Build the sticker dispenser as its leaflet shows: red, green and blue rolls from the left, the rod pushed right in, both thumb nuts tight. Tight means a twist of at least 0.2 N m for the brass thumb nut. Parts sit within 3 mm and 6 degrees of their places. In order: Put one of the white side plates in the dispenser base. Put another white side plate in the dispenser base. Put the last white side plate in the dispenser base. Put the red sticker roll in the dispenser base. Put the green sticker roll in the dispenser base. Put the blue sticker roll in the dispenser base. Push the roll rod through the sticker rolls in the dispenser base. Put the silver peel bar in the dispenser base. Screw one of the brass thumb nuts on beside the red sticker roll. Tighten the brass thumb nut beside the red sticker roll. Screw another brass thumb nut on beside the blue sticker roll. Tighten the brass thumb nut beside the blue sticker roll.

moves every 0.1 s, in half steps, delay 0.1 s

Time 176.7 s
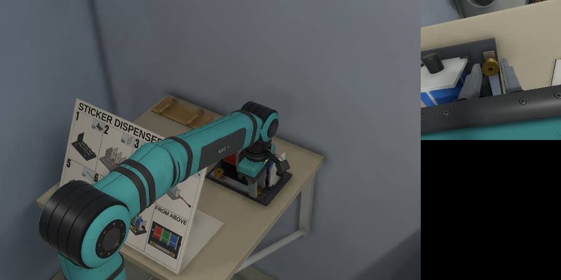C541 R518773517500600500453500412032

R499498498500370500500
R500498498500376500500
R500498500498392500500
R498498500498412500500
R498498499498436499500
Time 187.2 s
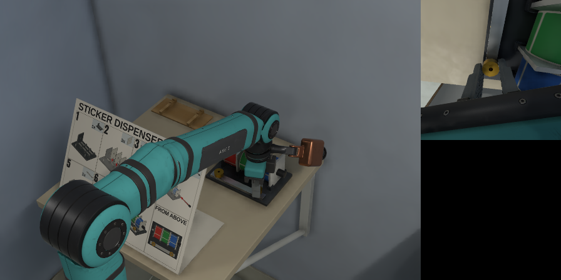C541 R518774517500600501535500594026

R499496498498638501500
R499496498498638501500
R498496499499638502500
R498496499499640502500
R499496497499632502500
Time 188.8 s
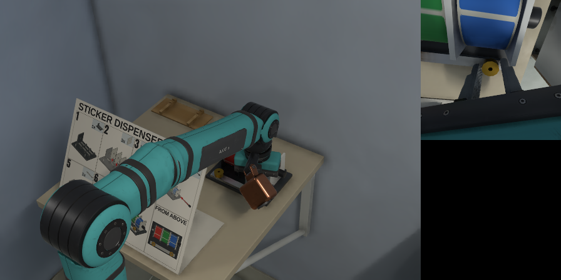C541 R518774517500600500597500476032

R498498500500366500500
R498498498500362500500
R499498498502360501500
R499496497503360499500
R498496499501360498500
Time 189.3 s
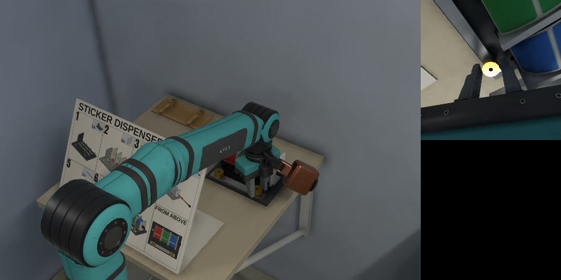C541 R518774517499600500577501563032

R499496498502362499500
R497498499502362499500
R499498498502362499500
R498498498502360500500
R500498498502360500500
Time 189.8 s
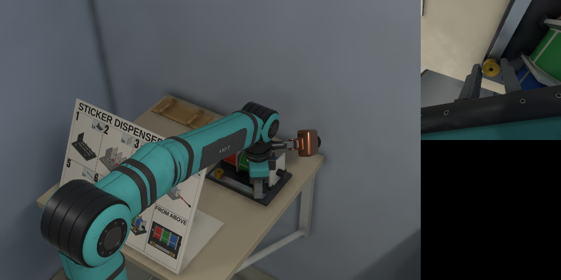C541 R518774517500600500488500599032

R498498499502360501500
R498498499502362501500
R499498499500362500500
R499498498500362500500
R499498498500362500500
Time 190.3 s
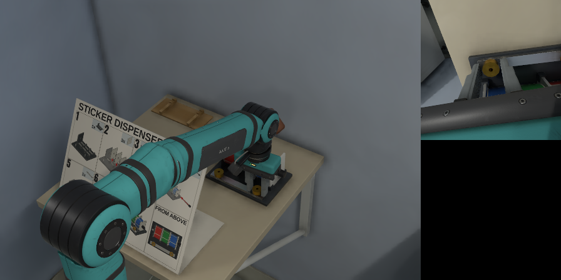C541 R518774517500600500410500543032

R500498500502360501500
R500498500502360502500
R500498500500360502500
R499498497500362500500
R498498499500362500500
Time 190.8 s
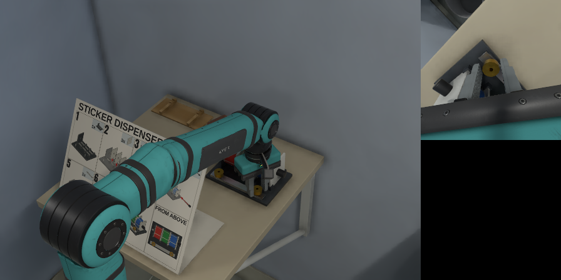C541 R518774517500600500416500446032

R499498499500362500500
R499498498500360500500
R499498498500368500500
R498498498500406500500
R498498498498450500480
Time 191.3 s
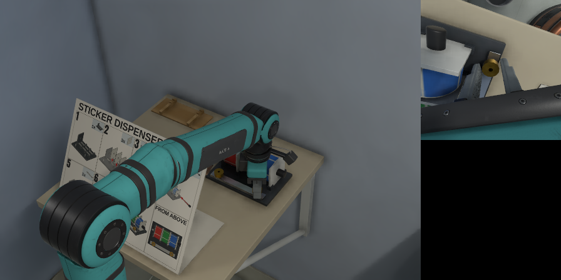C541 R518774517500600501499501400032

hold
R500498498498504500500
R500498498500546500500
R500498498500590500500
R500498498500622500500
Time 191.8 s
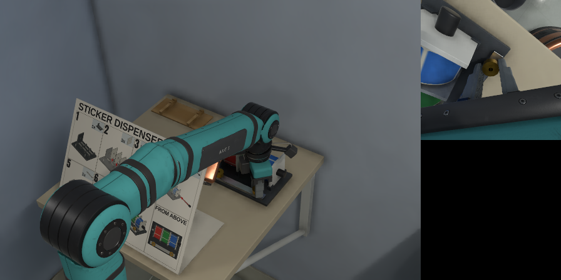C541 R518774517499600500516500401026

R500498498498636500500
R500496498500640500500
R499496498500642500500
R499496498500640500500
R499496499500640500500
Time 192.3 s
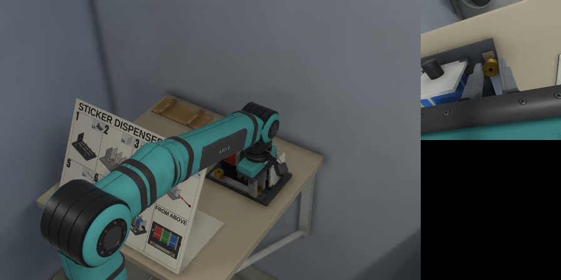C541 R518774517499600500430500429025

R499496497500638500500
R499496497500640500500
R498496498498640500500
R498496498498640500500
R500496498498638500500
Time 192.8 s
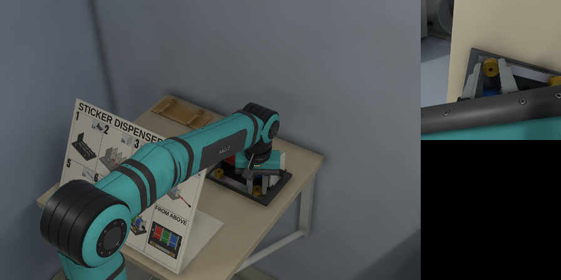C541 R518774517499600500402499521025

R499496498499638498500
R499496498499638498500
R499496499499640499500
R499496497498640499500
R499496497498640499500
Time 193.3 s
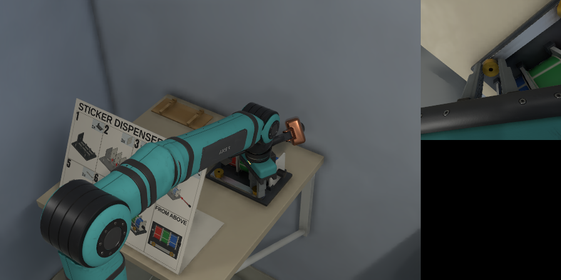C541 R518774517499600500465499594025

R498496498498638500500
R498496498498638500500
R499496498498638501500
R499496498498640501500
R499496498498640501500
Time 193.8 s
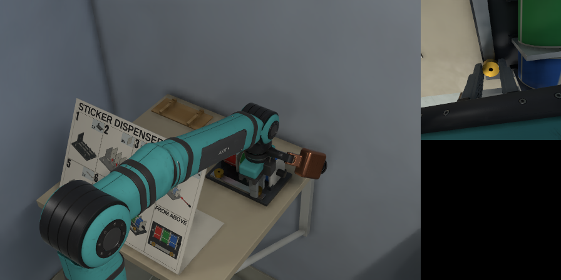C541 R518774517500600501552499585025

R498496499499640502500
R499496497499638502500
R499496497499632502500
R498496498500594502500
R498496498498552502500
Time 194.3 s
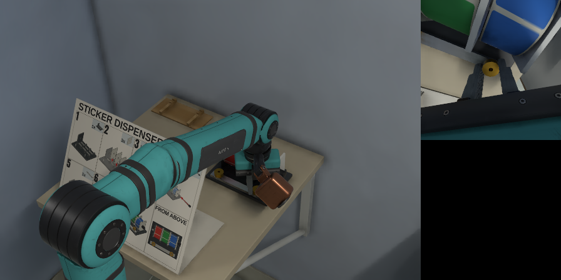C541 R518774517501600501600500492025

hold
hold
hold
hold
R499496498500500500510
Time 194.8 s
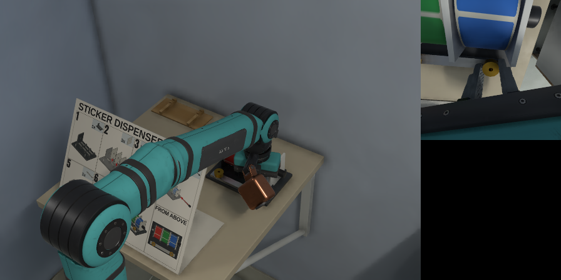C541 R518774517500600500595500470025

R499496498500492500506
R499498498500454500500
R497500499501412502500
R498500499500378500500
R498498498500364500500
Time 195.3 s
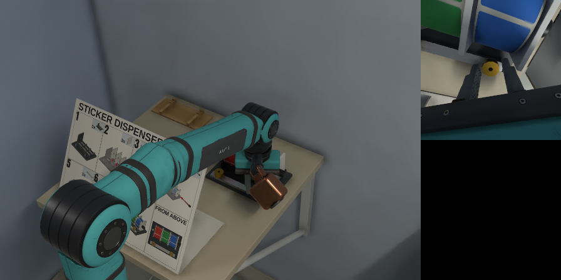C541 R518774517499600500600501499035

R500496498502362498500
R498496499502362499500
R498498499501362498500
R498498499501360498500
R499498498502360499500
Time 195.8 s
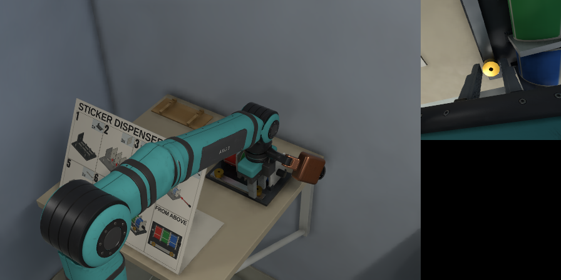C541 R518774517500600500555500583031

R499498498502360499500
R499498498502362499500
R500498498500362500500
R498498500500362500500
R498498499502360501500
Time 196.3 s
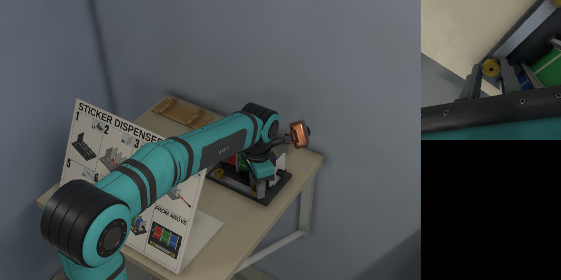C541 R518774517500600500459500591031

R498496499502360501500
R500496497502360501500
R499498498500362500500
R499498498500362500500
R498498499500362502500
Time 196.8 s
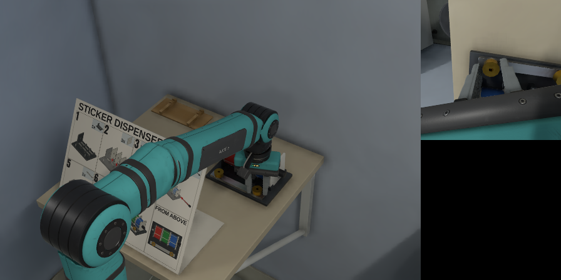C541 R518774517500600500401500514031

R500498498502360502500
R500498500502360502500
R500498500500362500500
R498498499500362500500
R499498499500362500500
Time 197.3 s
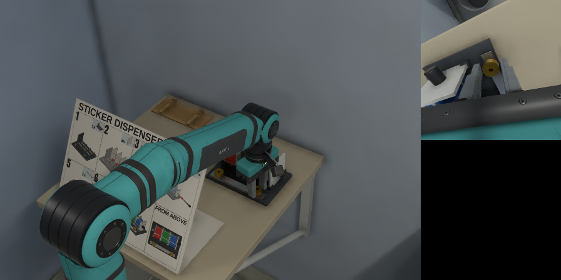C541 R518774517500600500435500424031

R499498498500360500500
R499498498500368500500
R498498498498406500500
R498498498498450500481
hold
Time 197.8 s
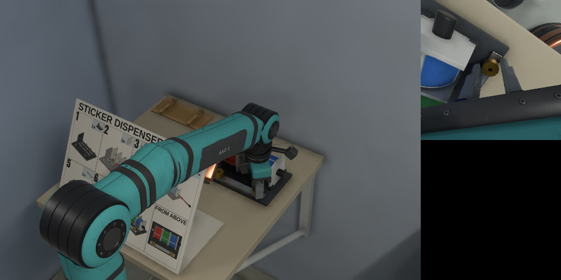C541 R518774517499600501518501402028

R498498498500504500500
R498498498500546500500
R498498498500588500500
R498498498500622500500
R500498498500636500500
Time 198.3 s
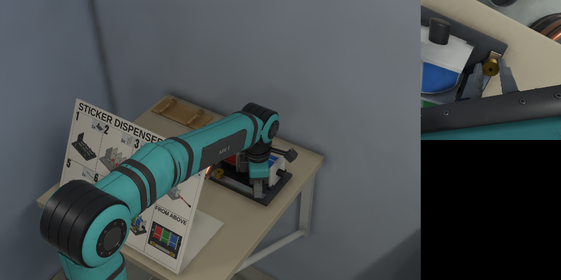C541 R518774517500600500492500400025

R500498498500640500500
R499498498498640501500
R499498498498640501500
R499498499500640500500
R499498497500640500500
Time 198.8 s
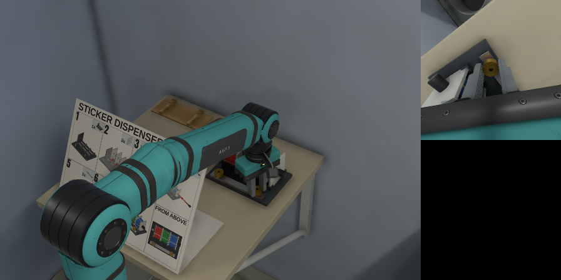C541 R518774517499600500412500453025

R499498497500640500500
R498498498500640500500
R498498498500640500500
R500496498500638500500
R499496498500638500500
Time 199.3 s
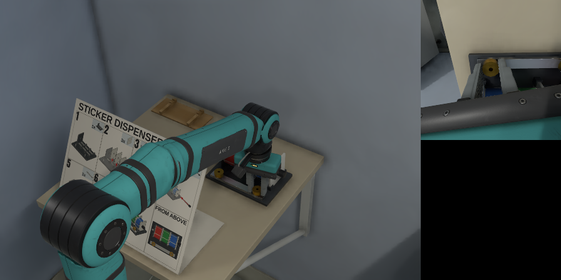C541 R518774517500600500413499550025

R499496498500638500500
R499496499499640501500
R498496499499640502500
R499496497498640499500
R498496498498638500500
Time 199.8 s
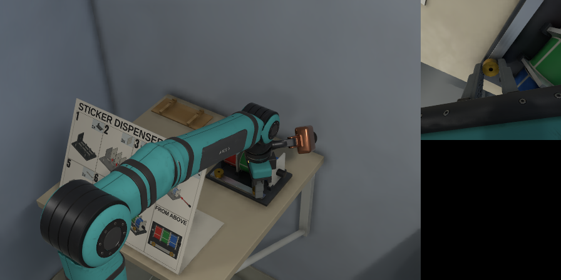C541 R518774517499600501495499600025

R498496498498638500500
R499496498498638501500
R499496498498640501500
R499496498498640501500
R498496499499640502500
